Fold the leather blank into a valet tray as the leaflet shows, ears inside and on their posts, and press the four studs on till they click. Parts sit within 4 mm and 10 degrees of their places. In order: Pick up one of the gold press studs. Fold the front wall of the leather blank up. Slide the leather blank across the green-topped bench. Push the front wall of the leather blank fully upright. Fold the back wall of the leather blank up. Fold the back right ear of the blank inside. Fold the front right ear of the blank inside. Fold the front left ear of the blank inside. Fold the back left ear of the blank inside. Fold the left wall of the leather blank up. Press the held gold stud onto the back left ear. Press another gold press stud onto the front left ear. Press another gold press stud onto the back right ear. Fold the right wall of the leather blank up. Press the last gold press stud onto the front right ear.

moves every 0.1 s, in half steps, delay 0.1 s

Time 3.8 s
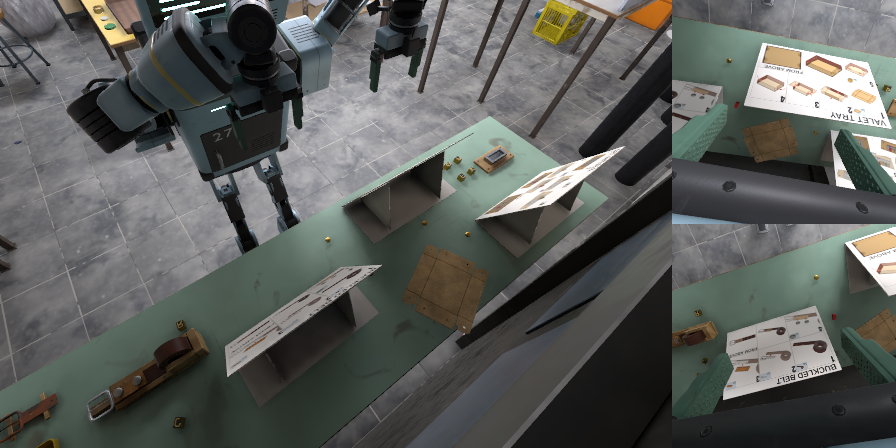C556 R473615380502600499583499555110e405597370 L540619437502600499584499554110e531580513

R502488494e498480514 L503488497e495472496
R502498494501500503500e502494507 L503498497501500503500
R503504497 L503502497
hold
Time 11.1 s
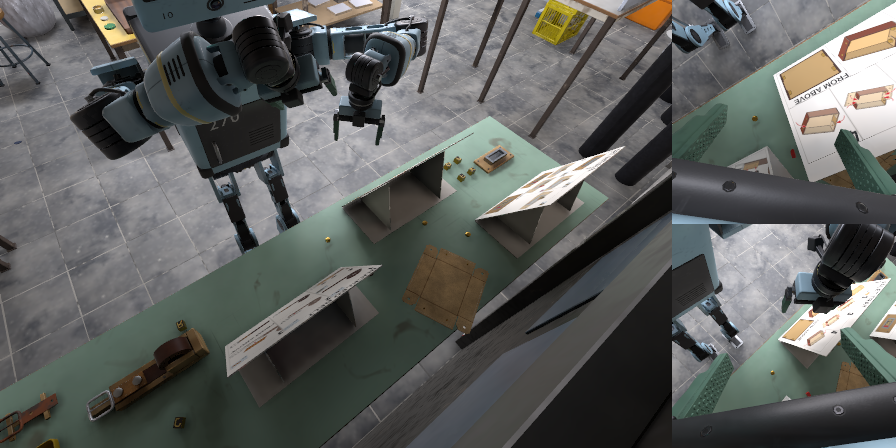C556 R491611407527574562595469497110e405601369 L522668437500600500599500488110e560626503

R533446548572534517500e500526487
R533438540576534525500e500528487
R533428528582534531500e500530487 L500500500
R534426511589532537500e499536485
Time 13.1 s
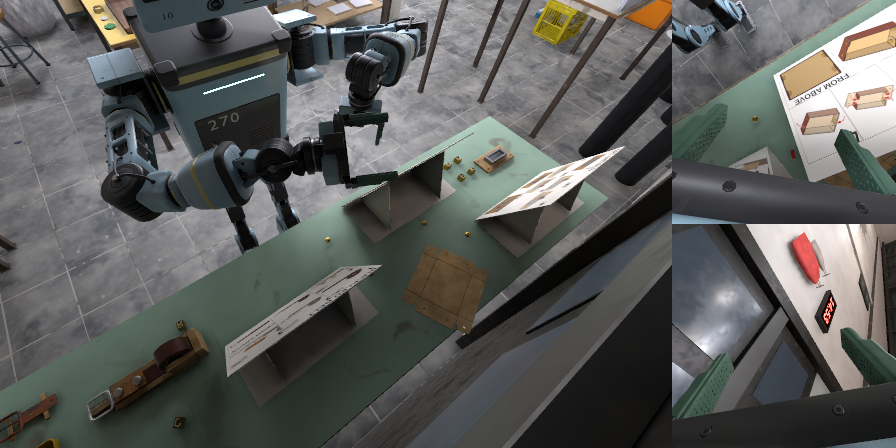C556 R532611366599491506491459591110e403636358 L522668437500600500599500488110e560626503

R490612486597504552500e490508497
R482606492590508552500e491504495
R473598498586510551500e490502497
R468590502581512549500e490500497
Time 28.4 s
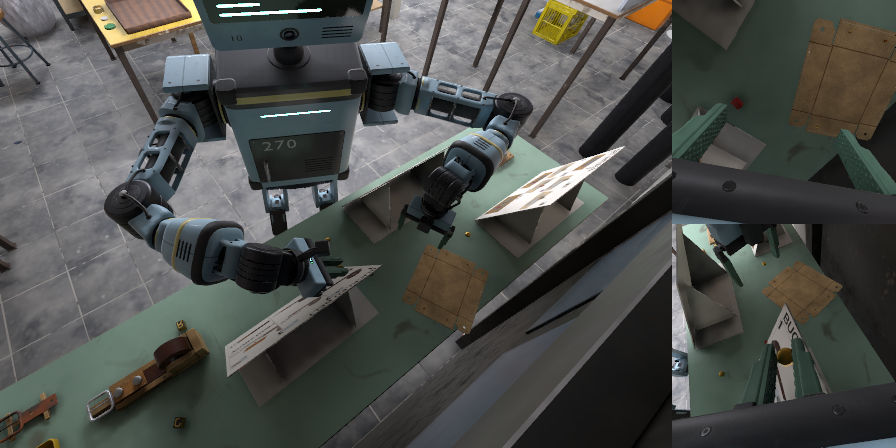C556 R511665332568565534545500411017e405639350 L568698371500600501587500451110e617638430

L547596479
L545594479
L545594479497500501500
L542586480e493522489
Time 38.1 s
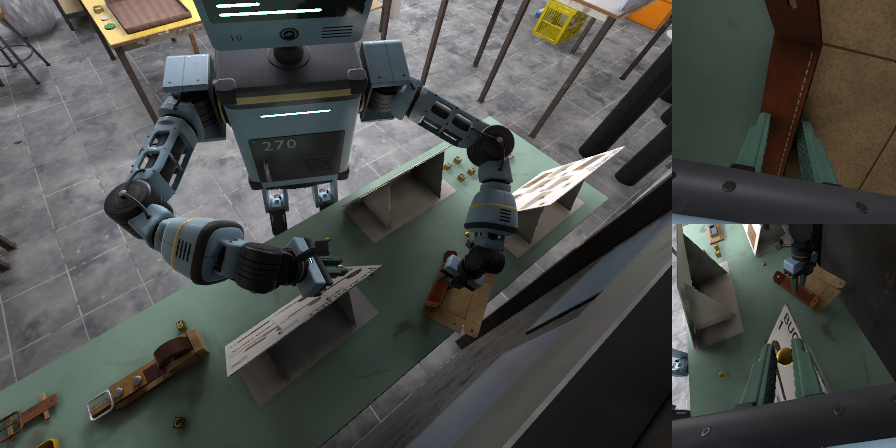C556 R511665333568565534545500411017e405639350 L596745359482598509586520453034e611656421

L484506512491500482520
L484500510494500487500
L492488504495500490514
L496472501496500494500
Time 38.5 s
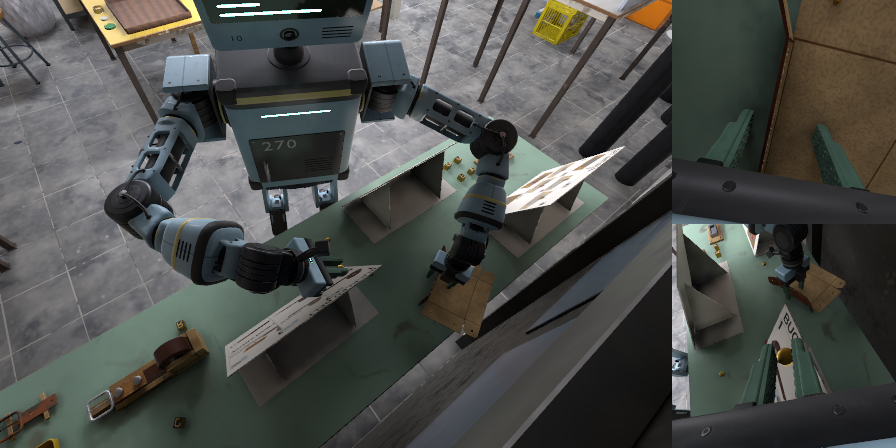C556 R511665332568565534545500411017e405639350 L593745361495600503588506452067e613653424

L497452503497500497500
L497430503499500497500
L492432504496500492482
L485458508494500487500
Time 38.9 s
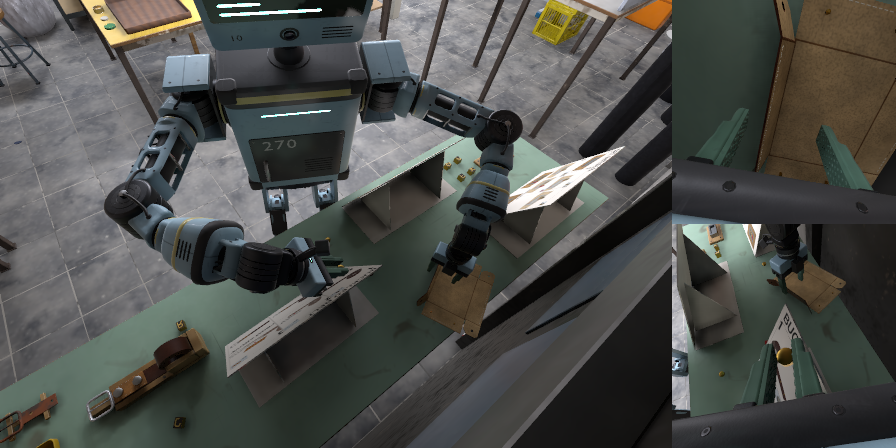C556 R511665332568565534545499411017e405639350 L592733361499600500588501452070e615649428

L482480511493500483500e503486505
L480492510491500482500e502490501
L485496508494500487500
hold
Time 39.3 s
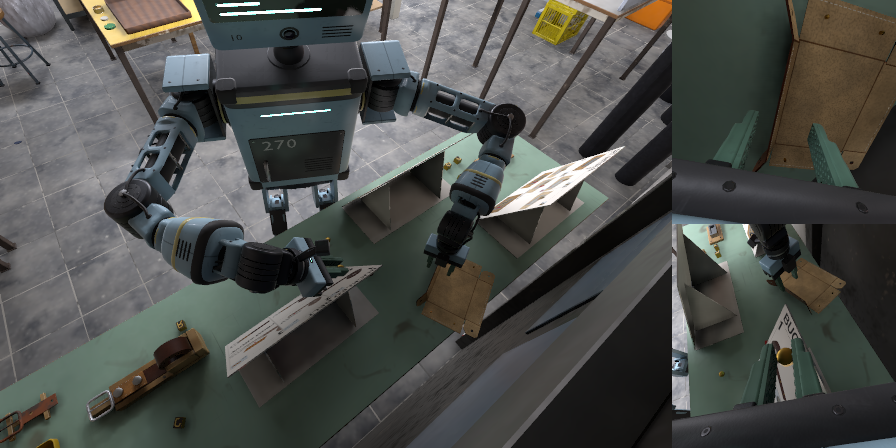C556 R511665332568565534545500411017e405639350 L588729363511599493587487452052e616646430

hold
L500500500500500500500
hold
hold
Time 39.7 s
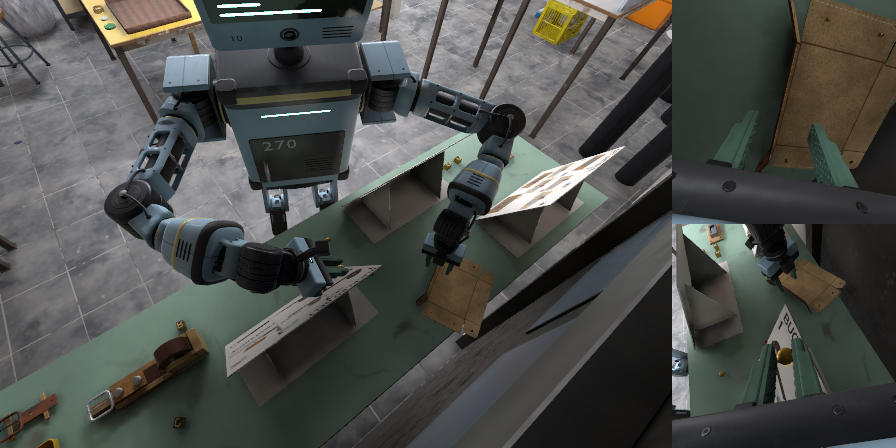C556 R511665332568565534545500411017e405639350 L588728364512599493587486453052e616646430

L502522501500500500494
L504542499
L504550499
L503548499
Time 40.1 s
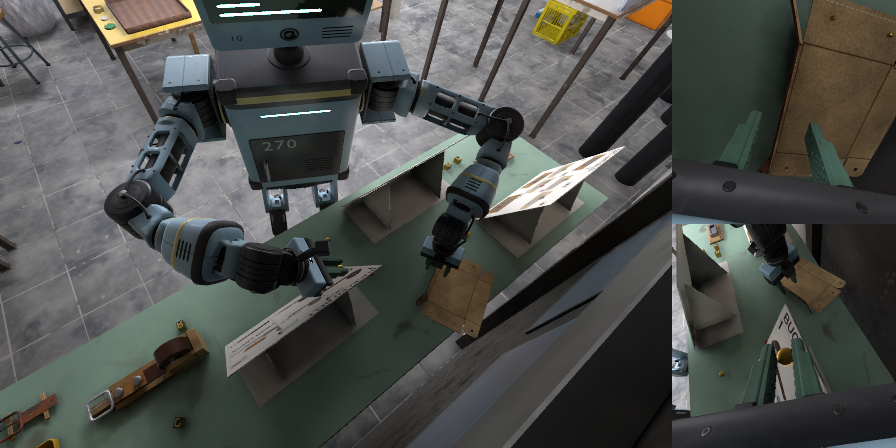C556 R511665332568565534545500411017e405639350 L589734363512599493587486453046e616647429

L502548501
L503544499
L502528501
hold
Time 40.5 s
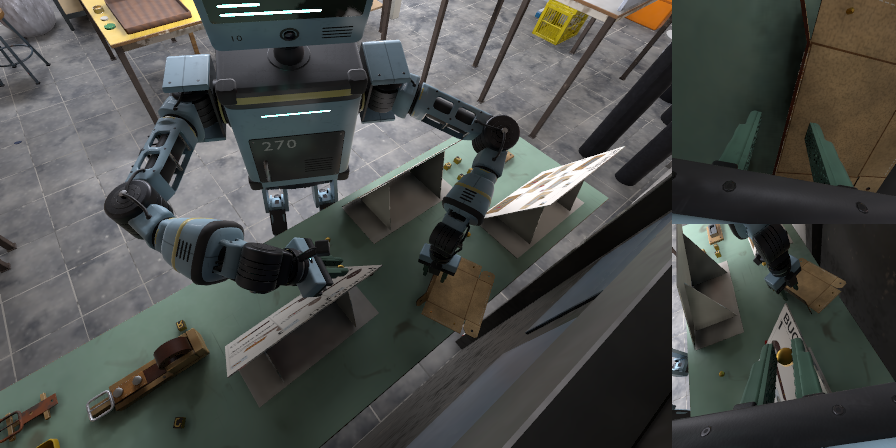C556 R511665332568565534545500411017e405639350 L589744363512599493587486452046e614652426

hold
L500500500500500500464
hold
hold
hold
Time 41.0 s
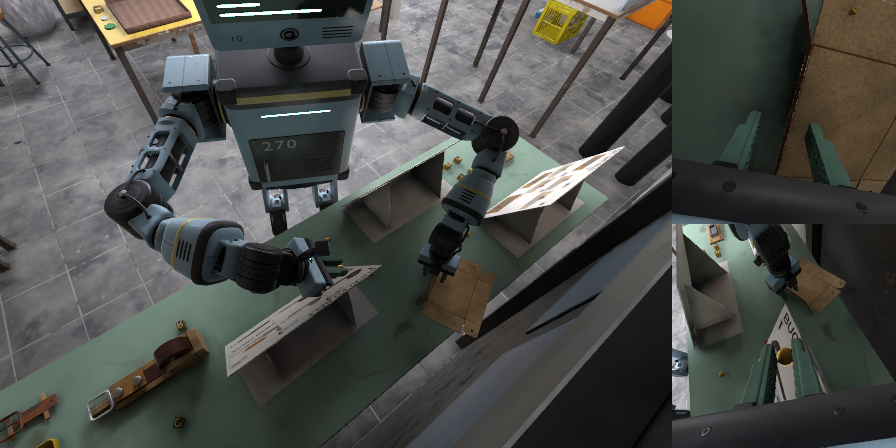C556 R511665332568565534545500411017e405639350 L589744363512599493587486452046e614652426

hold
hold
hold
hold
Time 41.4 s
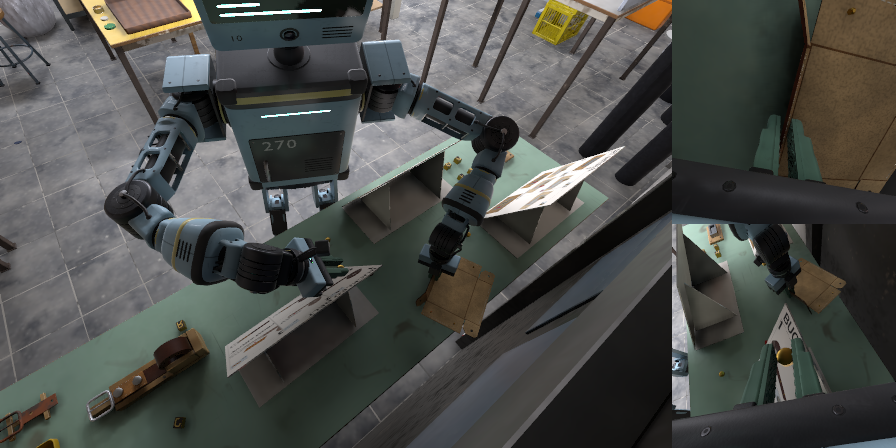C556 R511665332568565534545500411017e405639350 L589744363512599493587486452010e614652426

L501500498500500500490
L505500497
L508502494
L508502496
L504498499
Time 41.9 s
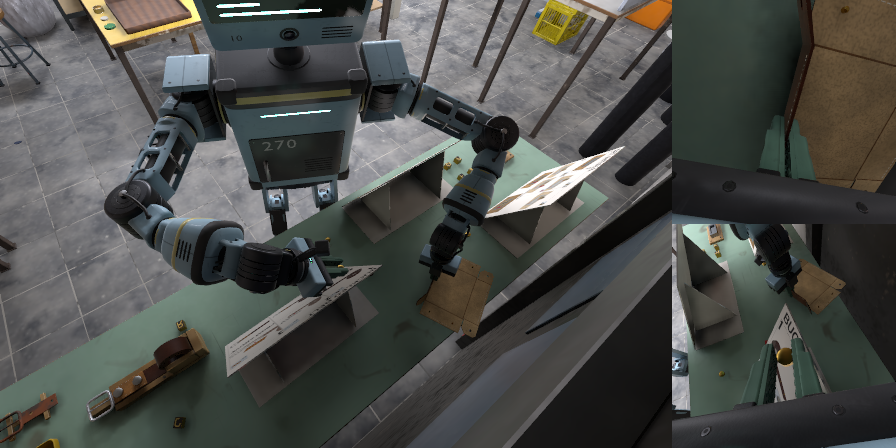C556 R511665332568565534545500411017e405639350 L590744363512599493587486453002e614652426

L504482499
L503462497
L503450497e506474508
L505450497
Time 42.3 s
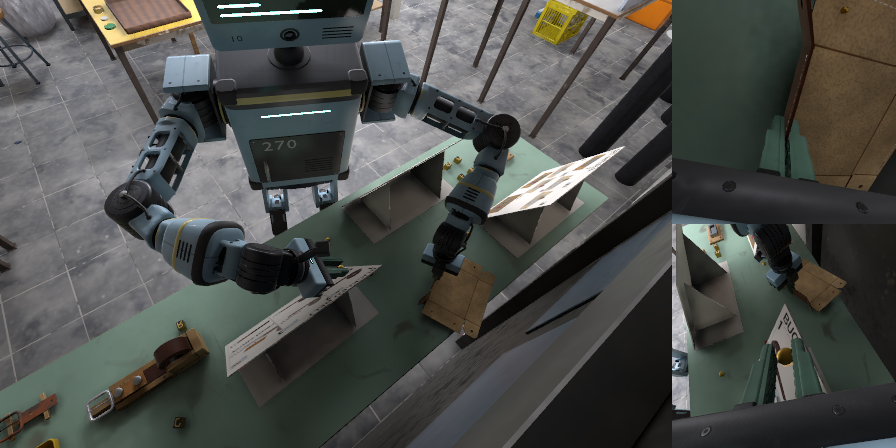C556 R511665332568565534545500411017e405639350 L591740362512599493587486453002e615651427

L506450496
L508450496
L511442493
L513434492
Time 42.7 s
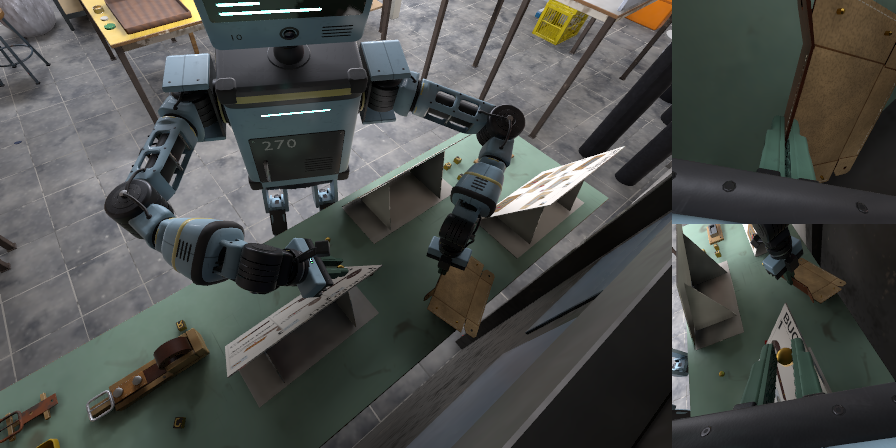C556 R511665332568565534545500411017e405639350 L592729362512599493587486453002e616646430

L515432492
L516432490
L516432490
L518432491
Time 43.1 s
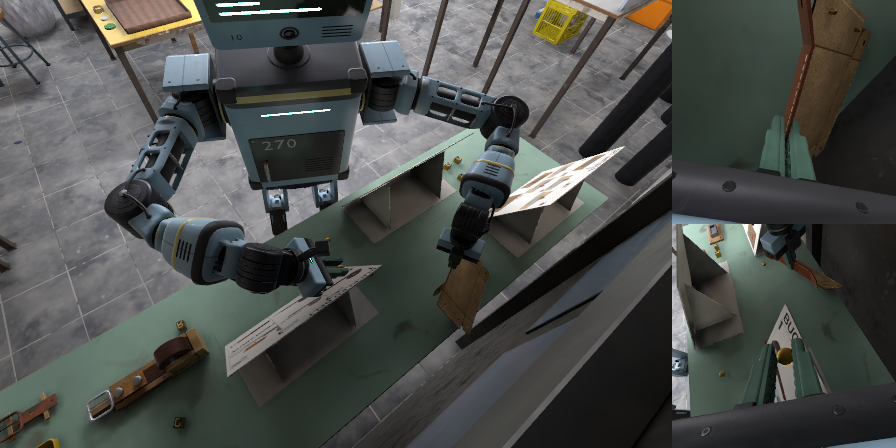C556 R511665332568565534545500411017e405639350 L595714360512599493587486453002e618641432

L518432491e501474503
L516436490
L509460492
L503488499
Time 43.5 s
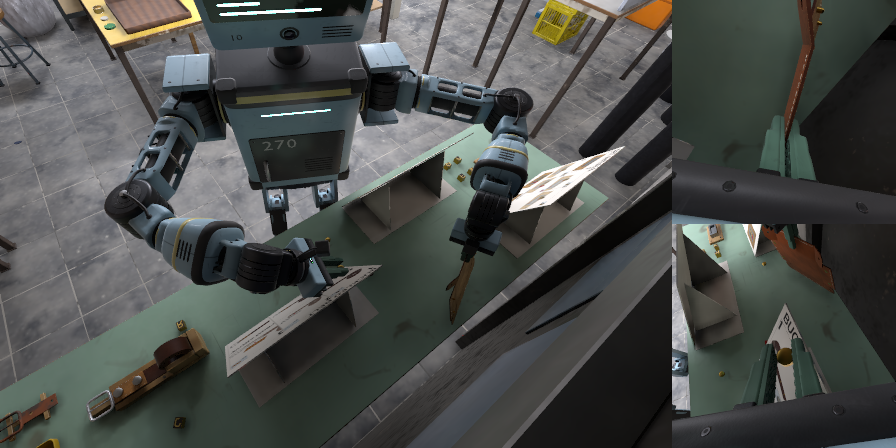C556 R511665332568565534545500411017e405639350 L599699358512599493587486452002e618637434

L500500500501500498500
hold
R497500501498498499500 L499492497500502500500
R485508499485488495500 L492460485500514500500
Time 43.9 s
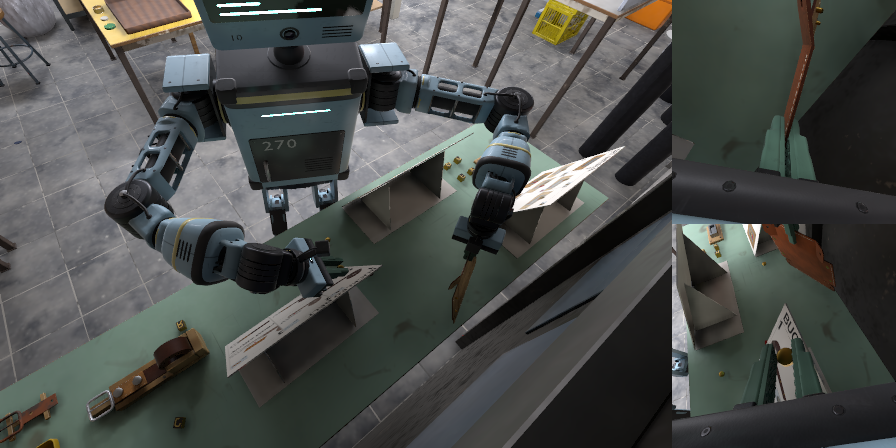C556 R511665332568565534545500411017e405639350 L599698358512599493587486453002e618636433

R473516500472476489500 L485424470500526500500
R465518499466470487500 L479408462498530499500
R463516497466468487500 L481408460499532497500
R467518498466468489500 L483408463501532498500
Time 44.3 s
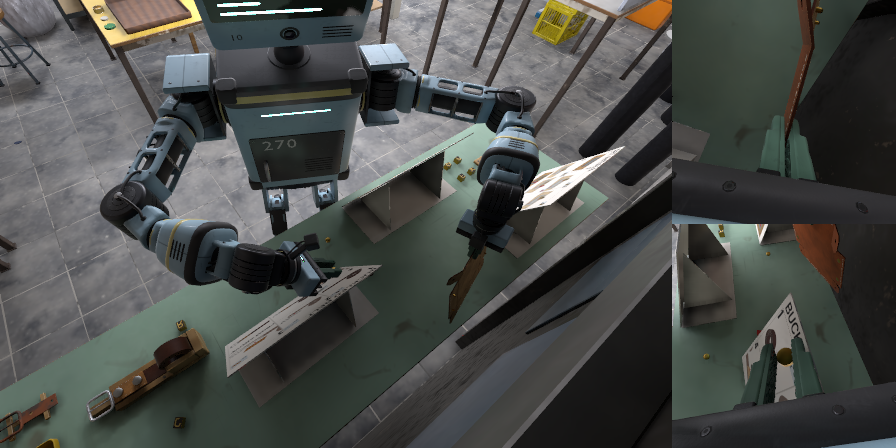C556 R506668332568566532557481420017e401642351 L596684352511599491578486439002e617633429

R468518500466470489500 L483406463500532500500e481460462
R466518500466470487500 L481406462500532500500e478458464
R465518499466468487500 L480408464500530500500e475460460
R465518497466468489500 L481408462500530500500
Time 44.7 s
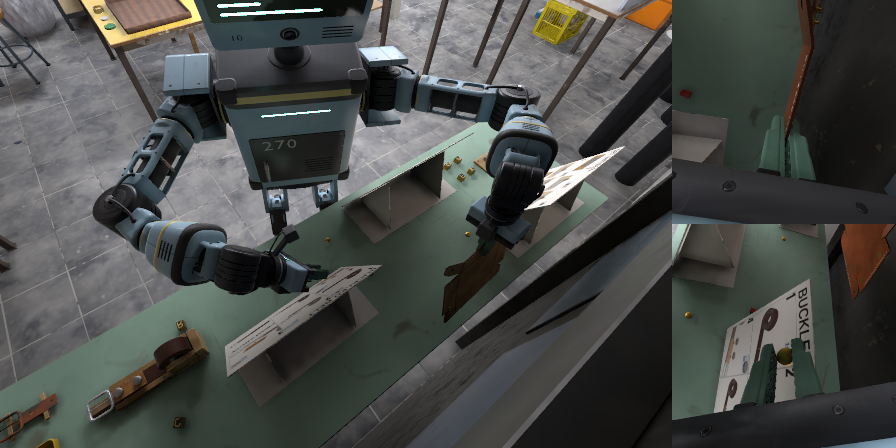C556 R499672332567568531570457443017e395646352 L592664344509599489561486422002e612625421

R466518500466470489500 L484414465498530499500
R466516500466470487500 L490444478498518499500
R466518500466468489500e471510512
R466518500466468489500e474508510 L500500500
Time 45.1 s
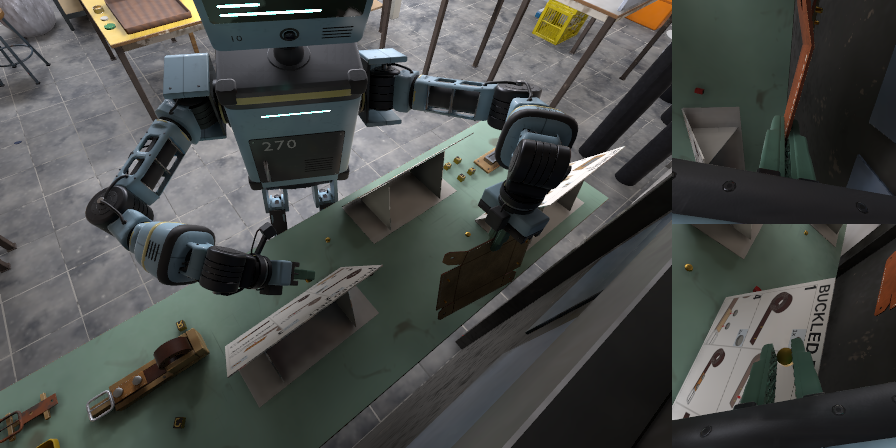C556 R491676331566569528575439474017e388650354 L589647338506599487545486412002e607618414

R469516498466468489500e473510512
R467518498468468490500 L500500500500500500500
R466516500467468491500 L500500500
R465518499465468491500
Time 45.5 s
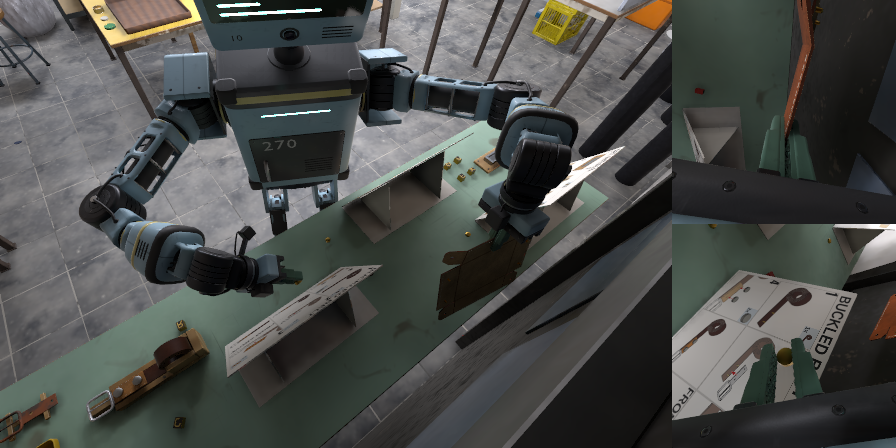C556 R484679331566571526571430510017e382652357 L589647338507599487545486412002e607618414

R467518498466466489500
R467518498468466490500
R467516498467468491500
R466518500467468491500
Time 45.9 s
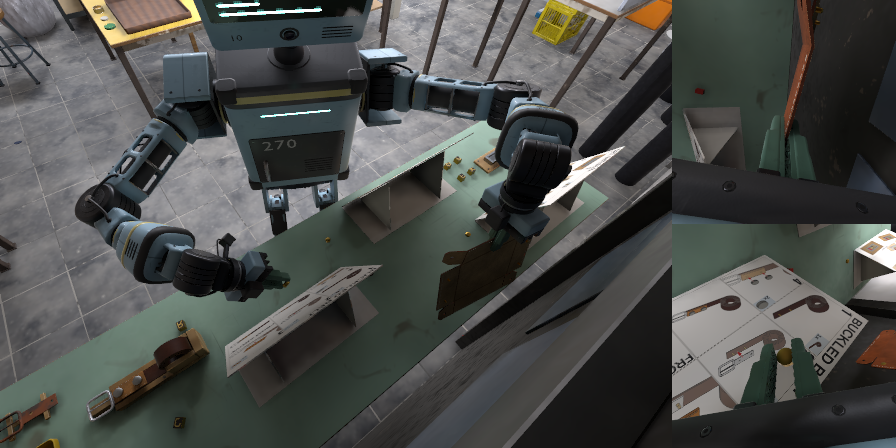C556 R476683331565572524559432544017e377655360 L589647338507599487545486412002e607618414

R466518500467468491500
R466518500467466491500
R467516498467466491500e474502517
R467516498466466493500
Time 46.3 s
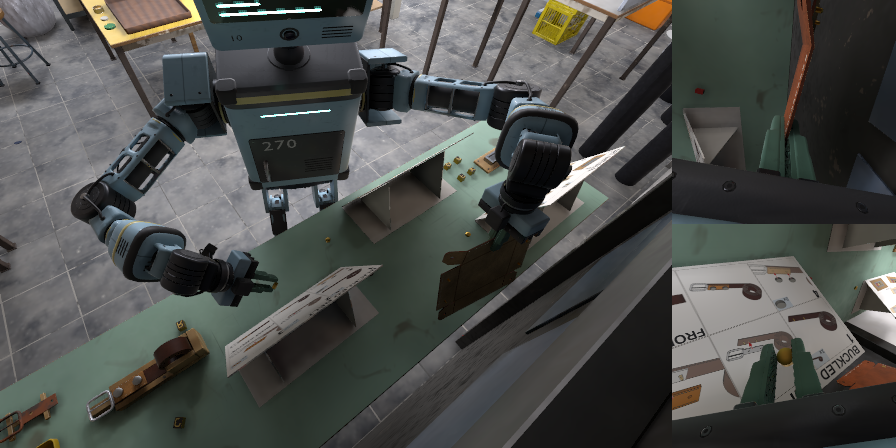C556 R469687331564573522540444572017e372658364 L589647338506599487545486412002e607618414

R465516497466466493500
R466518500467466491500
R466518500467466491500
R466518500466466493500
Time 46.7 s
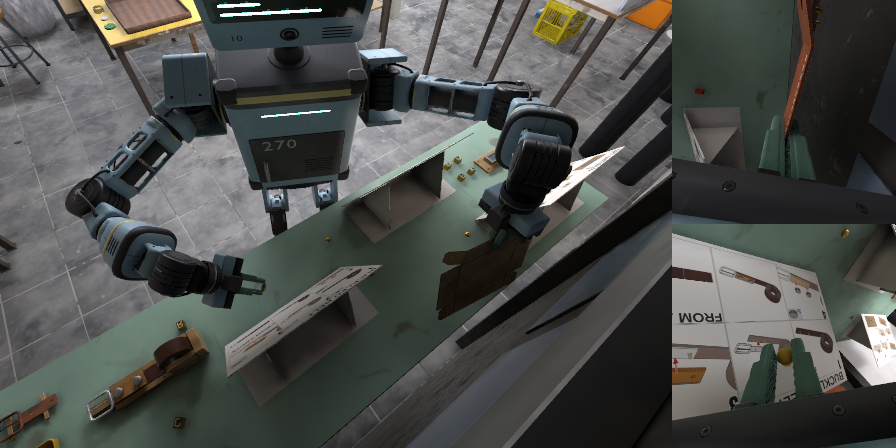C556 R461691330564575520515463592017e366659367 L589647338506599487545486412002e607618414

R467516498466468493500
R467518498466468493500
R467518498466466493500
R465516499468466494500
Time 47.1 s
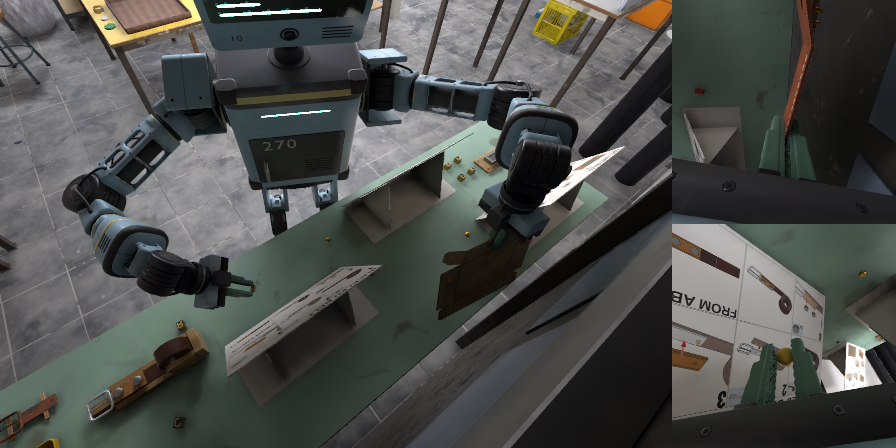C556 R454695330563576516490487599017e361660372 L589647338506599487545486412002e607618414

R469516498470468495500
R481510500480480498500
hold
R500500500
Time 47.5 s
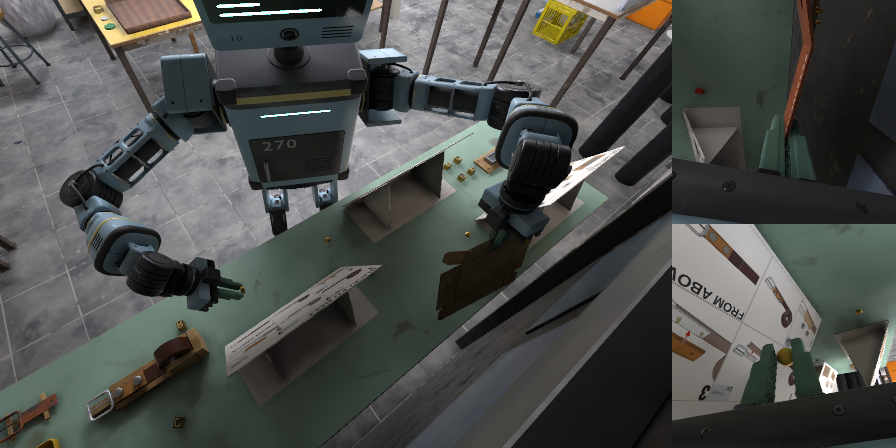C556 R448698330563576514469508595017e358661375 L589647338507599487545486412002e607618414

hold
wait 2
L500498500
R502500501
hold
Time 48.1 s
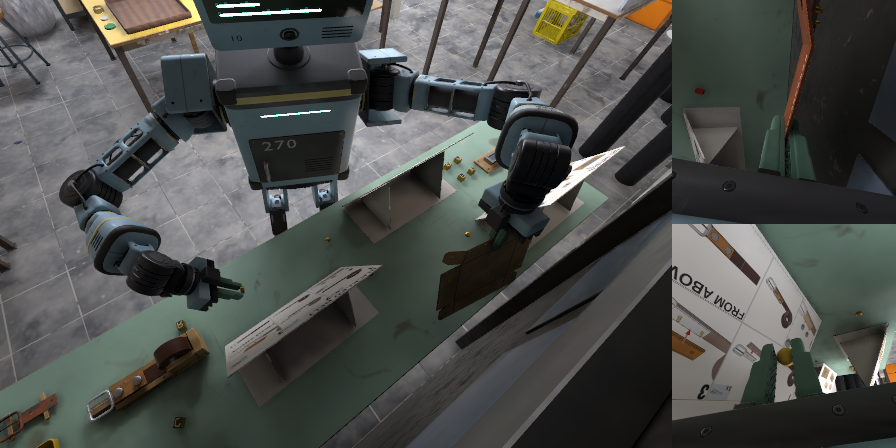C556 R448698330563577514468509594017e358661375 L589647338507599487545486412002e607618414

hold
L500498500
hold
B499499501
B497496504
B494491508
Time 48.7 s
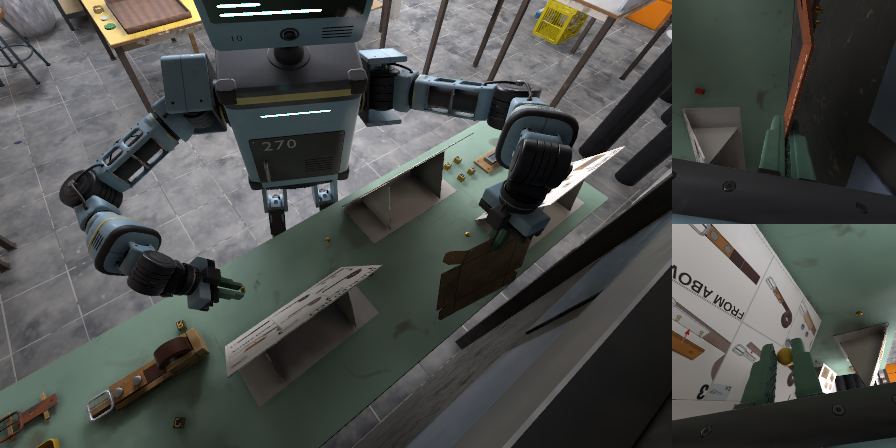C556 R448698330563577514468509594017e358661375 L589647338506599488545486412002e607618414

B491486512
R496500501501500498500 B488481515
B485476519
B483473522
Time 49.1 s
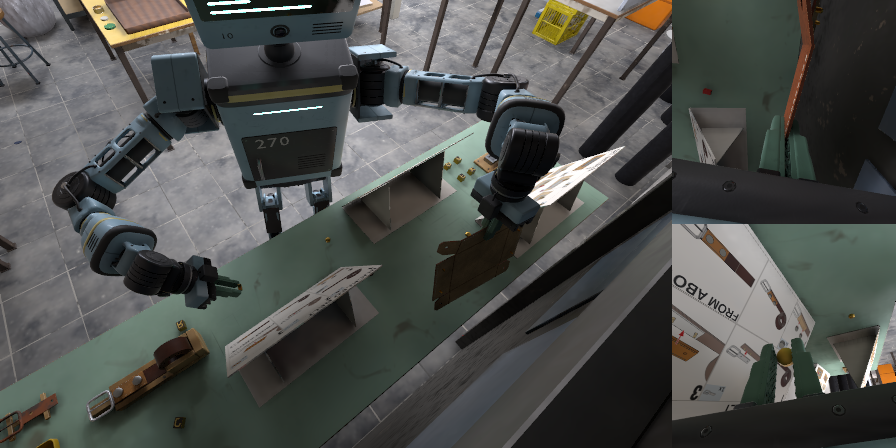C556 R445698332562576517464508593017e354661374 L586647345507599488548486414002e602618421

B481470525
B480467527
B479465529
B478464530
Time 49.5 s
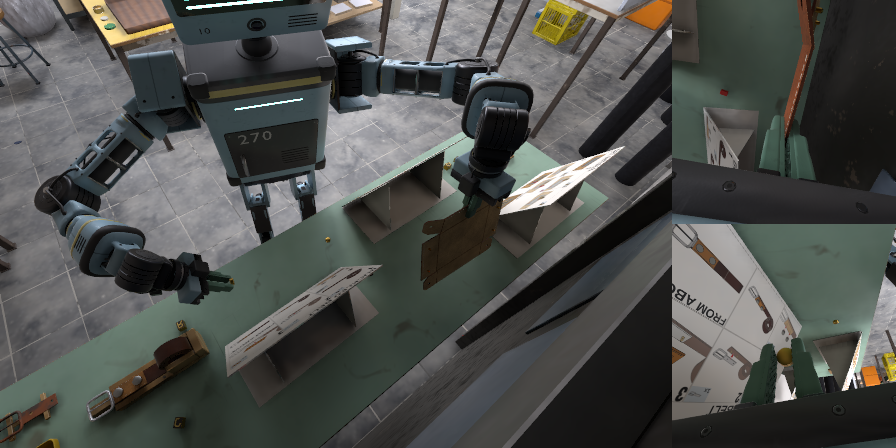C556 R440698335561576522457509590017e346661371 L579647360508599488555486418002e589618436

B477463531
B477462531
B477463530
B478464529
